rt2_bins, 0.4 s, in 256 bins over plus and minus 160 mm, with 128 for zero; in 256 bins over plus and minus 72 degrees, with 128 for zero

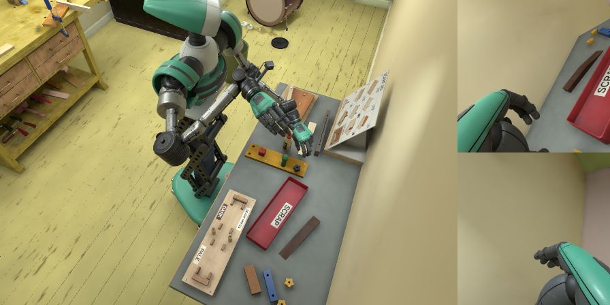R 480 -296 610, 81 -14 -57, 32 -71 63, 96, tips 15 -12 123, 21 106 124, 4 106 125, -13 107 122, -28 104 102. L 534 -29 172, 34 -15 -93, -69 63 -36, 44, tips 15 -17 124, 24 -77 125, 6 -76 125, -10 -40 66, -21 -39 59. Base. Camera 593 -985 1375, -25 54 -81, 91 42 0

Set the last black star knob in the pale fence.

0 128 128 128 128 128 128 0 128 128 128 128 128 128 128 128 128 128 128 128 128 128 128 128 127 105 132 138 129 137 128 128 128 128 128 128 128 128 128 128 128 128 128 128 128 128 127 128
